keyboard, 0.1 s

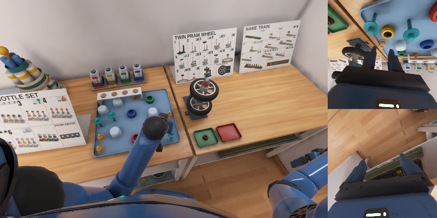R 678 737 183, 0 100 0, -99 0 12, 94. L 7 599 343, 16 82 55, -96 -1 28, 34. Base. Head 7 55. Camera 1509, 0 82 57, 100 0 0

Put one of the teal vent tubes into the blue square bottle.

L> d8 s7
